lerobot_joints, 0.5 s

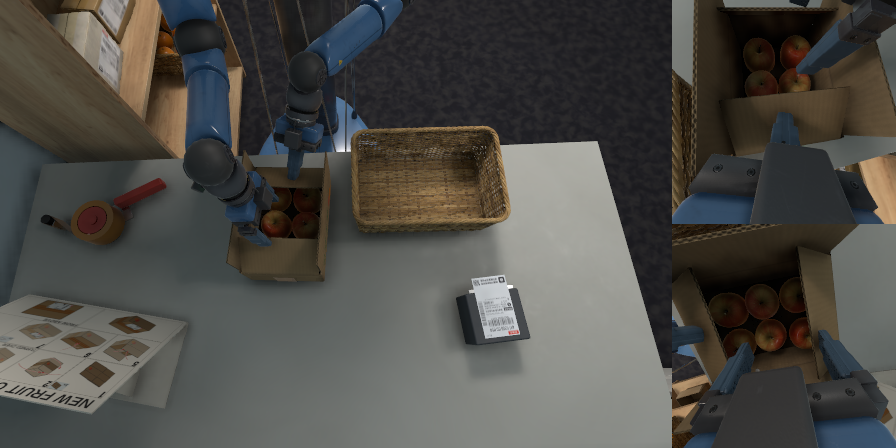R joints -12 18 90 11 -98 -70, 558 -71 165, 12 21 -97, 99 -10 10, 94. L joints -39 -10 111 -13 -64 20, 438 -18 142, 60 -23 -77, -35 -94 0, 0. Torso joints 767. Base. Camera 798 93 879, -30 -2 -95, 3 100 -3
{"right_j1.pos": -12.2, "right_j2.pos": 18.3, "right_j3.pos": 89.6, "right_j4.pos": 10.5, "right_j5.pos": -98.1, "right_j6.pos": -70.3, "right_grip.pos": 100, "left_j1.pos": -39.0, "left_j2.pos": -10.2, "left_j3.pos": 111.4, "left_j4.pos": -12.9, "left_j5.pos": -63.7, "left_j6.pos": 20.5, "left_grip.pos": 0, "t1.pos": 767.5, "forward.pos": 0.0, "left.pos": 0.0, "turn_left.pos": 0.0}

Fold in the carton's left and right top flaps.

{"right_j1.pos": -12.0, "right_j2.pos": 17.2, "right_j3.pos": 84.7, "right_j4.pos": 12.5, "right_j5.pos": -97.9, "right_j6.pos": -71.3, "right_grip.pos": 100, "left_j1.pos": -37.8, "left_j2.pos": -8.7, "left_j3.pos": 106.0, "left_j4.pos": -12.8, "left_j5.pos": -59.1, "left_j6.pos": 20.2, "left_grip.pos": 1, "t1.pos": 767.2, "forward.pos": 0.0, "left.pos": 0.0, "turn_left.pos": 0.0}
